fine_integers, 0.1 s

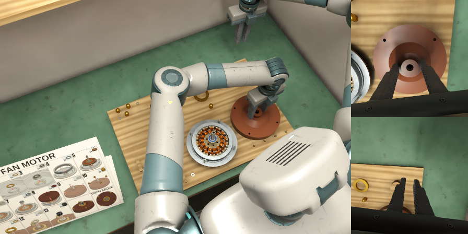R 679 -329 177, 0 0 -100, -9 -100 0, 19. L 416 -272 69, 0 0 -100, 11 -99 0, 53. Base. Camera 21 214 1128, 42 -16 -89, -41 -91 -3
67933,-32919,17671,31369,-1380,34,1870,41632,-27196,6891,-31332,-1652,27,5267,0,0,0

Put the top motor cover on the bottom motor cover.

67933,-32920,17674,31365,-1380,34,1870,41706,-27218,6992,-31340,-1649,42,2892,-1,-5,2
